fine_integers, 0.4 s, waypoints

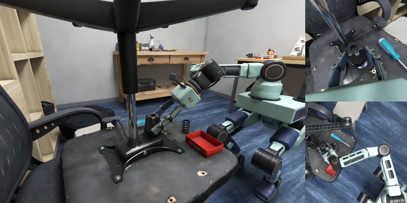R 704 -37 628, 71 -21 -68, -27 -96 1, 66. Base. Camera 942 390 886, -45 -83 -33, -88 47 0
70382,-3706,62781,27455,-3786,12051,6566,0,0,0

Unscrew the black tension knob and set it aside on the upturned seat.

70386,-3918,62537,29355,3430,12796,5658,-17,9,2
